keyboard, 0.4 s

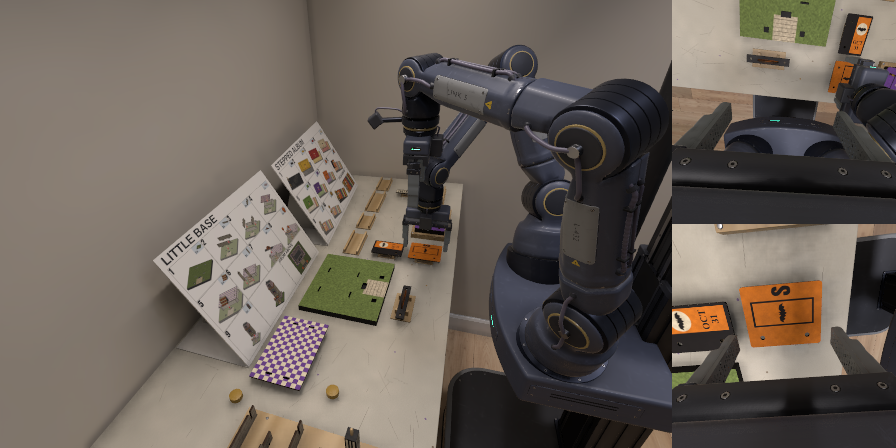R 211 610 836, 0 100 0, 95 0 -32, 98. L 147 356 691, 0 100 0, 30 0 95, 110. Camera 667, -4 53 85, 100 7 0

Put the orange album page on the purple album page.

R> f3
